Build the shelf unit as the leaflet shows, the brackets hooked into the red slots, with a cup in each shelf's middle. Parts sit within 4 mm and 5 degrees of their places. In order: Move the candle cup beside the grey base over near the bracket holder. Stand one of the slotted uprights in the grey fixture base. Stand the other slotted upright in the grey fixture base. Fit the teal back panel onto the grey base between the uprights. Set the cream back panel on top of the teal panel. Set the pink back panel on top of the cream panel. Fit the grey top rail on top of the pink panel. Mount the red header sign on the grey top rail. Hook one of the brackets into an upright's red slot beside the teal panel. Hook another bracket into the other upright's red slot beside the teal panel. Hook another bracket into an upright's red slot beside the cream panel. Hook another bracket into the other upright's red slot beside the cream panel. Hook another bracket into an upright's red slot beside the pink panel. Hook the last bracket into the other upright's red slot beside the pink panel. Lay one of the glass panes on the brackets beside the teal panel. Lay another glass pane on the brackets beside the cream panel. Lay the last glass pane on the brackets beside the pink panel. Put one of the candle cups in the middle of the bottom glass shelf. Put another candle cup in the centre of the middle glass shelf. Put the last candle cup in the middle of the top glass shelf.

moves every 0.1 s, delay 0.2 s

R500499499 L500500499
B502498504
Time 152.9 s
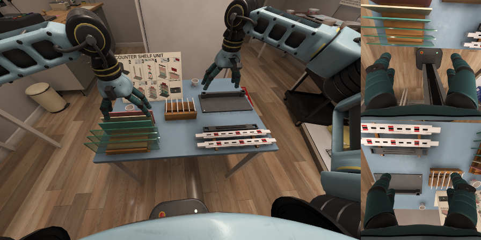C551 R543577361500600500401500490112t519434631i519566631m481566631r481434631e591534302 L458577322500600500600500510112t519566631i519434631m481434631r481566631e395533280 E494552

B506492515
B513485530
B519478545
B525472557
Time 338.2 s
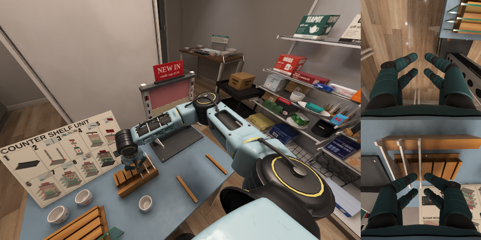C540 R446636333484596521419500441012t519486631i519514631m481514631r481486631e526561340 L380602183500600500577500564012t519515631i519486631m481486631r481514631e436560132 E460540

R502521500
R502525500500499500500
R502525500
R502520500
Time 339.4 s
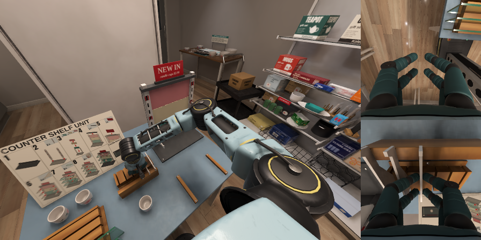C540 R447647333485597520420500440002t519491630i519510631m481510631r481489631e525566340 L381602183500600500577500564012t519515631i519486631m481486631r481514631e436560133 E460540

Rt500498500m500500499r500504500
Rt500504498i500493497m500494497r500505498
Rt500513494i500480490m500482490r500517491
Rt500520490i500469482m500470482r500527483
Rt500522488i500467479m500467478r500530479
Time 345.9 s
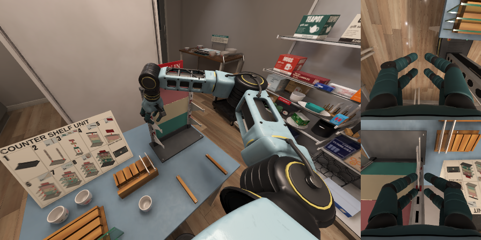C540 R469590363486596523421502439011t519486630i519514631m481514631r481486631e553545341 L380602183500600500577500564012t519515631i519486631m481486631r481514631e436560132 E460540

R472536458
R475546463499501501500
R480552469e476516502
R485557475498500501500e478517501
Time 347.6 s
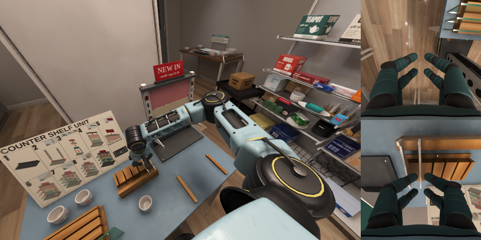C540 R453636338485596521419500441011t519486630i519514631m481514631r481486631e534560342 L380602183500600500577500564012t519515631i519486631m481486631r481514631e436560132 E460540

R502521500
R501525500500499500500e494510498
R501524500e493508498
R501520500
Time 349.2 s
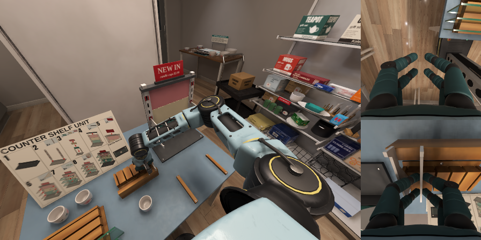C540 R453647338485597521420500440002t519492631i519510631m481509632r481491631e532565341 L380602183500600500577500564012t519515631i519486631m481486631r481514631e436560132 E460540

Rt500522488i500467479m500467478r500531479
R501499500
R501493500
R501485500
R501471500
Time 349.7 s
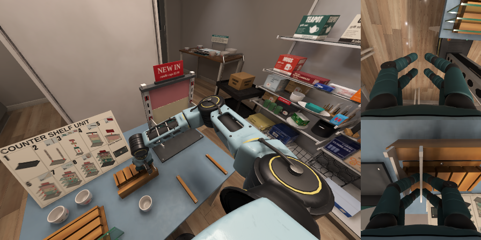C540 R454647338485597521420500440000t519494630i519508630m481507631r481494630e532565341 L380602183500600500577500564012t519515631i519486631m481486631r481514631e436560132 E460540

R501458500
R501446500
R502439500e509473502 Le499501500
R503434501e510470501
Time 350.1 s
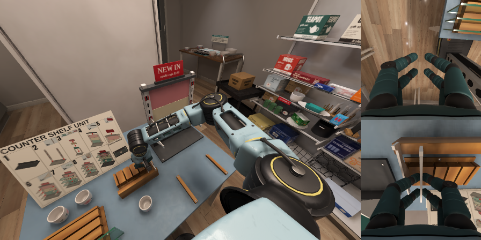C540 R454639338485597521420500440000t519494630i519508630m481507631r481494630e533562342 L380602183500600500577500564012t519515631i519486631m481486631r481514631e436560132 E460540

R505431501e511470500
R509430503e514470499
R513431506
R519433510
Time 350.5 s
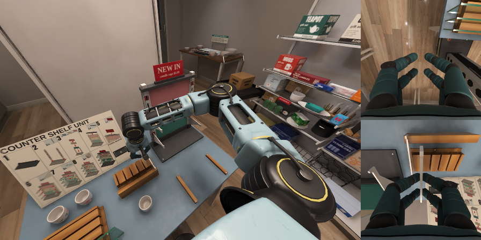C540 R454618339484597521420500440000t519494630i519508630m481507631r481494630e537552342 L380602183500600500577500564012t519515631i519486631m481486631r481514631e436560132 E460540

R524435515
R531440520501501499500
R538446524502501498500
R544453529503501498500
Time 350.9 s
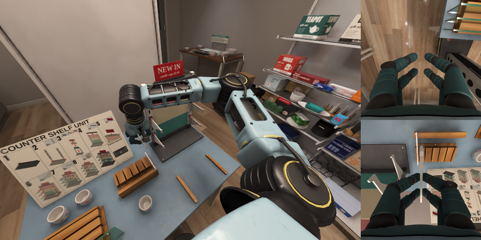C540 R459597342484597521420500440000t519494630i519508630m481507631r481494630e544544342 L380602183500600500577500564012t519515631i519486631m481486631r481514631e436560132 E460540

R548459532503501498500e538493493
R551466535e540496491
R553472537502501498500
R554477539
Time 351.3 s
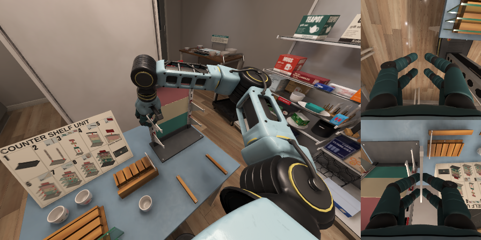C540 R472580350486596523419502441000t519494630i519508630m481507631r481494630e555541340 L380602183500600500577500564012t519515631i519486631m481486631r481514631e436560132 E460540

R556482541501501499500
R556486543
R556490544500500500500
R556493545499500500500
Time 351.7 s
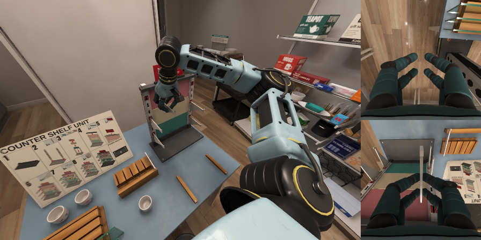C540 R489571363487596525419504442000t519494630i519508630m481507631r481494630e568542337 L380602183500600500577500564012t519515631i519486631m481486631r481514631e436560132 E460540

R556496546499500501500
R555499547498500501500
R553501549498499502500e513503493
R550505551
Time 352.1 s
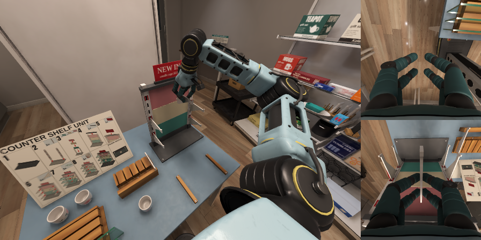C540 R507569378486596524419503441000t519494630i519508630m481507631r481494630e577546333 L380602183500600500577500564012t519515631i519486631m481486631r481514631e436560132 E460540

R545507553499499501500
R535508548
R525508541
R515505527t500519489i500468478m500469478
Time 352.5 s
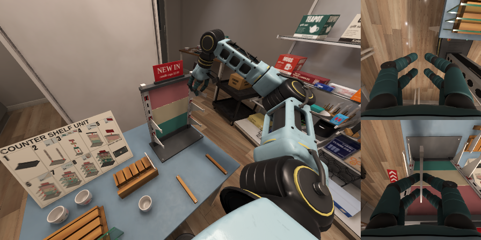C540 R523570394484596521420499440000t519494630i519508630m481507631r481494630e580547331 L380602183500600500577500564012t519515631i519486631m481486631r481514631e436560132 E460540

hold
hold
R501500500
hold
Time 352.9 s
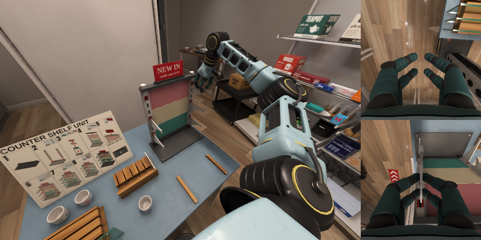C540 R529572404484597520420499440000t519494630i519507630m481507631r481494630e577546333 L380602183500600500577500564012t519515631i519486631m481486631r481514631e436560132 E460540

hold
hold
hold
R500499498
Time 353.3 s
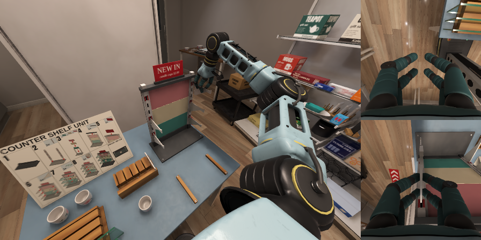C540 R530572405484597521420500440000t519494630i519507630m481507631r481494630e577547333 L380602183500600500577500564012t519515631i519486631m481486631r481514631e436560132 E460540

hold
R500499498
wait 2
R498498503498500499500
R496498506496499497500
R494498507
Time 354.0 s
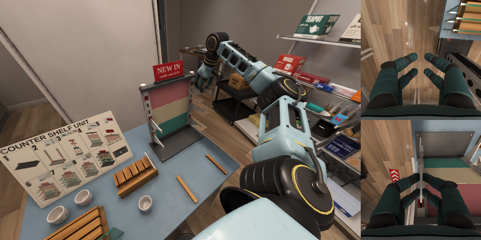C540 R529572405484597521420500440000t519494630i519507630m481507631r481494630e577547333 L380602183500600500577500564012t519515631i519486631m481486631r481514631e436560132 E460540

R494499507
R495499506
R496498505
R496498505
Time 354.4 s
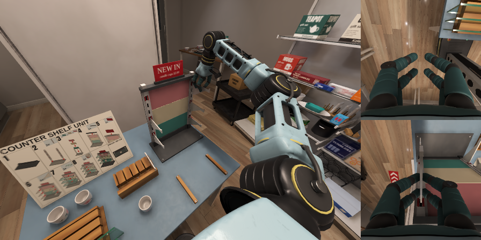C540 R528572407486598517420499440000t519494630i519507630m481507631r481494630e572545335 L380602183500600500577500564012t519515631i519486631m481486631r481514631e436560132 E460540

R496499505
R497500504
R499501502
R500503500
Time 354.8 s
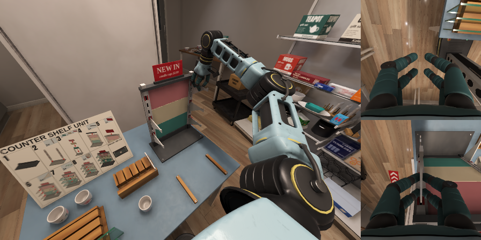C540 R526572409487598517420500439000t519494630i519507630m481507631r481494630e568544337 L380602183500600500577500564012t519515631i519486631m481486631r481514631e436560132 E460540

R500505499501500500500
R500506499
R501506499501500501500
R501504499
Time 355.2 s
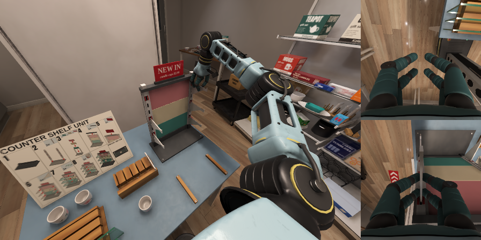C540 R526573410487598517420500440000t519494630i519507630m481507631r481494630e568544337 L380602183500600500577500564012t519515631i519486631m481486631r481514631e436560132 E460540

hold
hold
hold
Rt500514493i500475484m500476485r500523485
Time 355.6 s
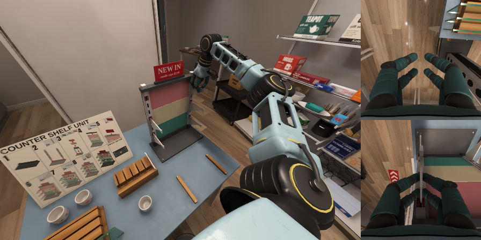C540 R526574410486597518420500440000t519494630i519507630m481507630r481494630e570545337 L380602183500600500577500564012t519515631i519486631m481486631r481514631e436560132 E460540

Rt500505498i500491496m500491496r500508496
Rt500499500i500501500m500501500r500499500
Rt500497500i500503500m500503500r500497500
Rt500495500i500505500m500505500r500495500
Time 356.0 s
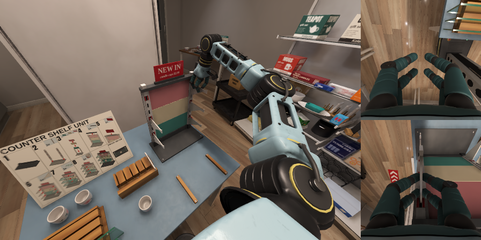C540 R526574410486597519420500440000t519493630i519508631m481508631r481493630e570545337 L380602183500600500577500564012t519515631i519486631m481486631r481514631e436560132 E460540

hold
Ri500502500
Rt500498500i500501500m500502500r500498500
R501498498i500501500
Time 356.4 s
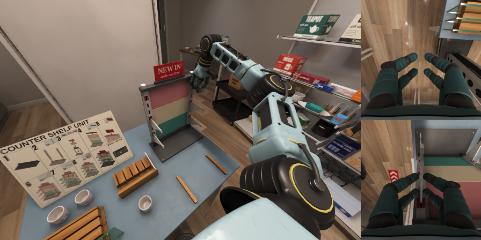C540 R526575410486597518420500440008t519488631i519513631m481512631r481488630e569545336 L380602183500600500577500564012t519515631i519486631m481486631r481514631e436560132 E460540

R502491497t500498500m500501500r500498500
R503483496
R504472494
R504464491501501500500
R500462484502504502500
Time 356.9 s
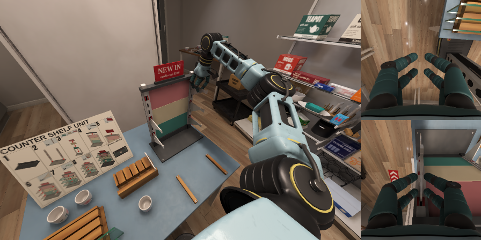C540 R526573409486597518420500440011t519486631i519514631m481514631r481486630e569545336 L380602183500600500577500564012t519515631i519486631m481486631r481514631e436560132 E460540

R492466475503507504500
R478479464503507505500e518499491
R466492454503505504500
R457504449
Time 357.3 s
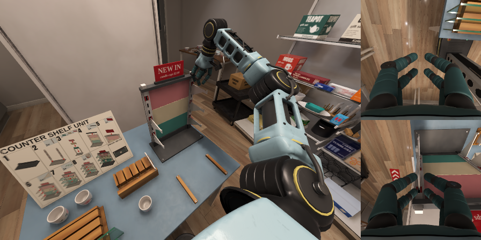C540 R526561405485597521418499442012t519486631i519514631m481514631r481486630e571542335 L380602183500600500577500564012t519515631i519486631m481486631r481514631e436560132 E460540

R453511447
R452516447
R452519448
R453522448e492499504
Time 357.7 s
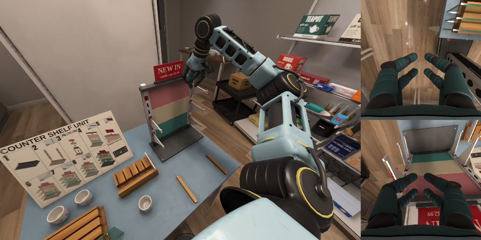C540 R513560390483595525416499446012t519486631i519514631m481514631r481486630e575543334 L380602183500600500577500564012t519515631i519486631m481486631r481514631e436560132 E460540

R453524449e488497505
R453526450e483497507
R453529451499499500500e480497508
R453531452499498500500e475496509
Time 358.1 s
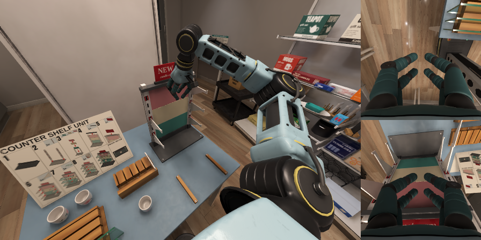C540 R497567374483595525416499446012t519486631i519514631m481514631r481486630e573543335 L380602183500600500577500564012t519515631i519486631m481486631r481514631e436560132 E460540

R454534454
R456538455499498500500
R457542457498498500500
R460546460498498500500
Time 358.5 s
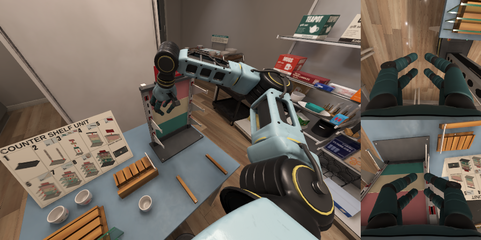C540 R482576359483595525416499446012t519486631i519514631m481514631r481486630e565542338 L380602183500600500577500564012t519515631i519486631m481486631r481514631e436560132 E460540

R462550464498498500500
R466556469499498500500
R471561475499498500500e466515505
R478566483499498500500e472520504
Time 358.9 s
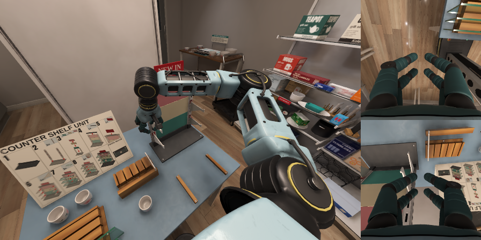C540 R468591346484596523417499444012t519486631i519514631m481514631r481486630e553543341 L380602183500600500577500564012t519515631i519486631m481486631r481514631e436560132 E460540

R486569491499497499500e479523503
R494571500e485527502
R500570507499498499500e491528502
R504562511e497524501
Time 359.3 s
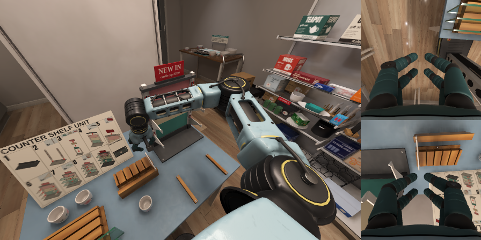C540 R459611340484596522418500442012t519486631i519514631m481514631r481486630e543549343 L380602183500600500577500564012t519515631i519486631m481486631r481514631e436560132 E460540

R506550511
R506532508
hold
hold
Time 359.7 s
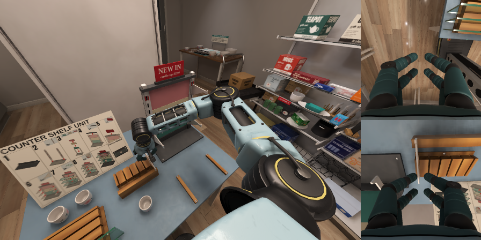C540 R459632342485597521419500441012t519486631i519514631m481514631r481486630e540557343 L380602183500600500577500564012t519515631i519486631m481486631r481514631e436560132 E460540

R502501500500499500500
hold
hold
hold
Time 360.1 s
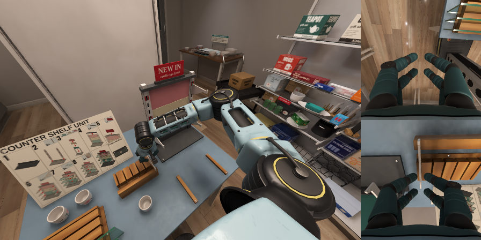C540 R460636343485597521419500441012t519486631i519514631m481514631r481486630e541559343 L380602183500600500577500564012t519515631i519486631m481486631r481514631e436560132 E460540

R501506500
R502513500
R502521500
R501525500
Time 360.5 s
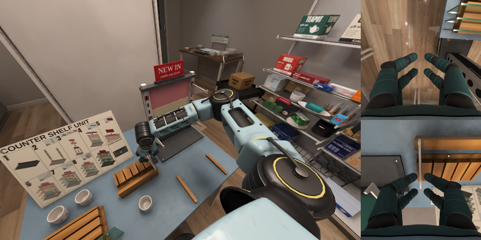C540 R460637343485597521420500440012t519486631i519514631m481514631r481486630e541559343 L380602183500600500577500564012t519515631i519486631m481486631r481514631e436560132 E460540

R501524500
R501521499
hold
hold
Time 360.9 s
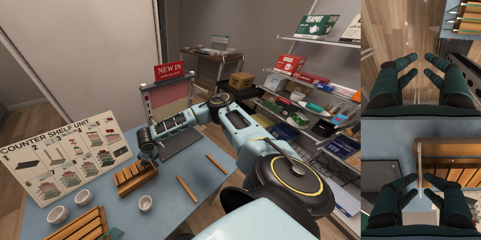C540 R460644343485597521420500440012t519486631i519514631m481514631r481486630e539562342 L380602183500600500577500564012t519515631i519486631m481486631r481514631e436560132 E460540

hold
R501500500t500504500i500496500m500496500r500503500
hold
R501500500i500496500m500496500
Rt500504500i500496500m500496500r500503500
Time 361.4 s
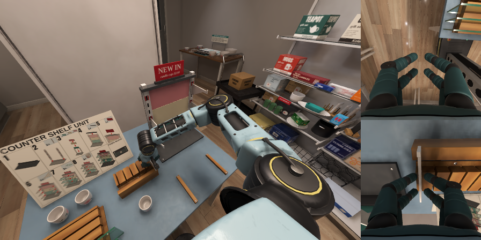C540 R460647343485597521420500440011t519486631i519513631m481513631r481486630e539564342 L380602183500600500577500564012t519515631i519486631m481486631r481514631e436560132 E460540

Rt500504500i500496500m500496500r500503500
Rt500504500i500496500m500496500r500503500
Rt500499500i500501500m500501500r500503501
Rt500501499i500498499m500498499r500501500
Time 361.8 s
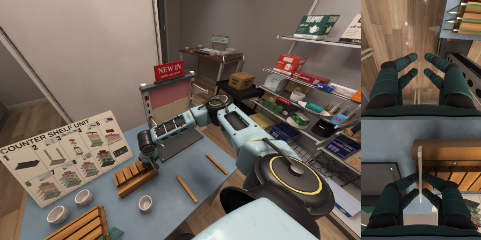C540 R460647343485597521420500440002t519491631i519509631m481509631r481489630e539564342 L380602183500600500577500564012t519515631i519486631m481486631r481514631e436560132 E460540

Rt500509496i500486493m500486493r500512494
Rt500518491i500473485m500474485r500523486
R501499500t500522487i500468478m500468478r500530479
R501494500m500469479
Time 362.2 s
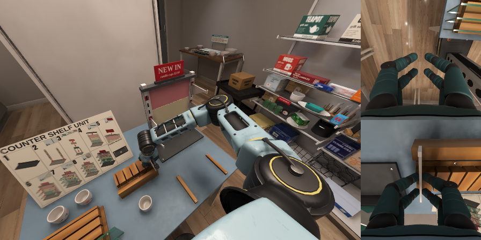C540 R460647343485597521420500440000t519492631i519508631m481508631r481491631e539564342 L380602183500600500577500564012t519515631i519486631m481486631r481514631e436560132 E460540

R501486500r500529481
R501473500t500520488
R501460500e508480502
R500449499
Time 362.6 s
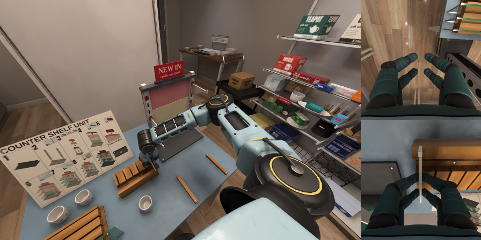C540 R460645343485597521420500440000t519493630i519507630m481506630r481493630e539563342 L380602183500600500577500564012t519515631i519486631m481486631r481514631e436560132 E460540

R498441499
R496437497
R494434497501499501500
R496433499503499501500e502473498
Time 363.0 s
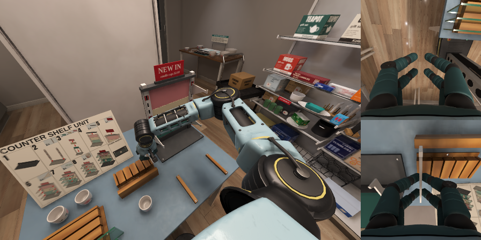C540 R460630343484597521420500440000t519493630i519507630m481506630r481493630e542557343 L380602183500600500577500564012t519515631i519486631m481486631r481514631e436560132 E460540

R501434504504499502500e507471497
R510437511504499502500e516476497
R518440519e523480496
R526445526500501500500
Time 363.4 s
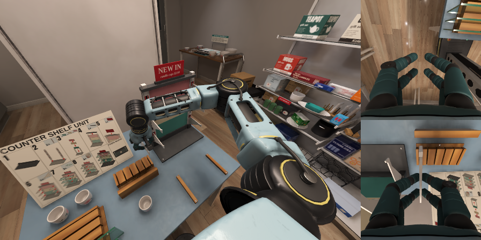C540 R458609343483596523420501440000t519493630i519507630m481506630r481493630e543548342 L380602183500600500577500564012t519515631i519486631m481486631r481514631e436560132 E460540

R530448532497501499500
R530449535
R527450534497501499500
R522455529
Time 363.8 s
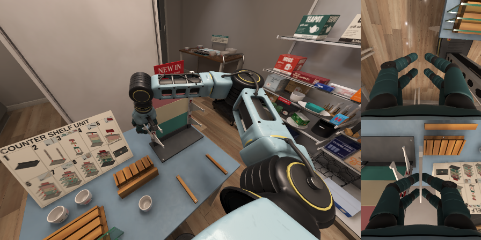C540 R465590351482595524420500440000t519493630i519507630m481506630r481493630e551543341 L380602183500600500577500564012t519515631i519486631m481486631r481514631e436560132 E460540

R517463523
R510476514
R506488507
hold
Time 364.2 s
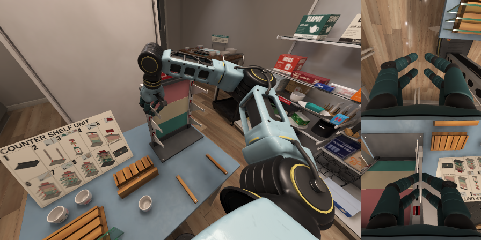C540 R472575361483596522420499440000t519493630i519507630m481506630r481493630e556540339 L380602183500600500577500564012t519515631i519486631m481486631r481514631e436560132 E460540

hold
hold
hold
hold
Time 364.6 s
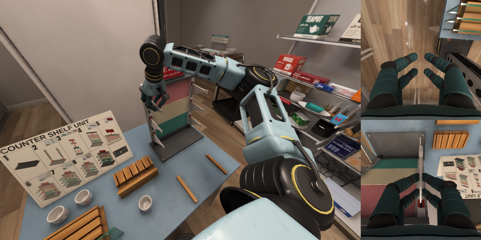C540 R474572363483596522420500441000t519493630i519507630m481506630r481493630e556539339 L380602183500600500577500564012t519515631i519486631m481486631r481514631e436560132 E460540

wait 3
R498499504499499498500
R495499507497499497500
R493499509497499497500
R493499509498499498500e488494500
R495499507
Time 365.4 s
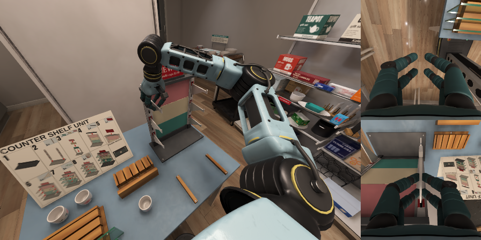C540 R473572364485597520420500440000t519493630i519507630m481506630r481493630e554539340 L380602183500600500577500564012t519515631i519486631m481486631r481514631e436560132 E460540

R496499507
R496499506
R496499507
R497500504
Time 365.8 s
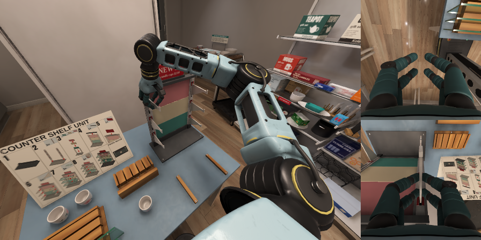C540 R471572367486597519421500439000t519493630i519507630m481506630r481493630e551538340 L380602183500600500577500564012t519515631i519486631m481486631r481514631e436560132 E460540

R499501502
R501503500501500501500t500519489r500529480
R502505500
R502506500501500501500
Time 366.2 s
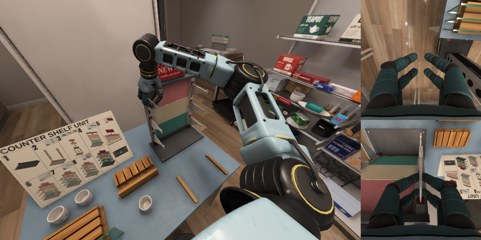C540 R469572368486597519421501439000t519493630i519507630m481506630r481493630e549538340 L380602183500600500577500564012t519515631i519486631m481486631r481514631e436560132 E460540

R501506500501500501500
R501504499
R501502499
hold
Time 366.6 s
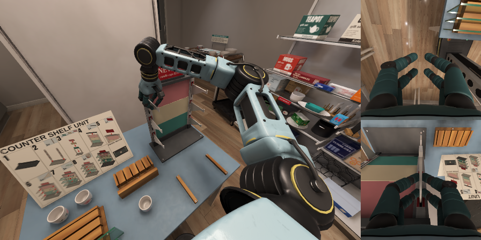C540 R469574368485597520421500439000t519493630i519507630m481506630r481493630e550538340 L380602183500600500577500564012t519515631i519486631m481486631r481514631e436560132 E460540

hold
Rt500515492i500476485m500476485r500523486
Rt500505498i500491496m500491496r500508496
Rt500499500i500501500m500501500r500499500
Rt500497500i500503500m500503500r500497500
Rt500496500i500504500m500504500r500497500
